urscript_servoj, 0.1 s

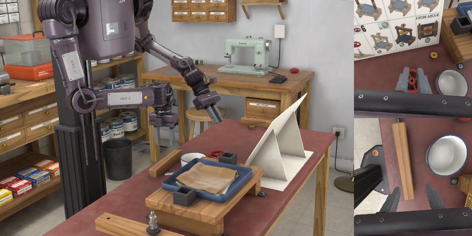R joints 5 -2 -59 84 -48 -87 14, 243 116 844, 2 -1 -100, 100 5 2, 54. L joints -41 40 6 115 -23 -25 35, 385 311 899, 61 -16 -77, -30 -95 -4, 16. Torso joints 883. Base. Camera 1164 -1301 1476, -50 82 -30, 86 51 -4
servoj([0.0952, -0.0343, -1.0244, 1.4626, -0.8431, -1.5183, 0.2424]) # right
rq_move(130) # right
servoj([-0.7127, 0.7032, 0.1117, 2.0057, -0.3938, -0.4418, 0.6149]) # left
rq_move(218) # left
set_torso([0.883])
set_base([0.000, 0.000, 0.0000])

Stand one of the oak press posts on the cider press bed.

servoj([0.0949, -0.0518, -1.0194, 1.4342, -0.8538, -1.5015, 0.2198]) # right
servoj([-0.7371, 0.6954, 0.1687, 1.9862, -0.4222, -0.3951, 0.6814]) # left
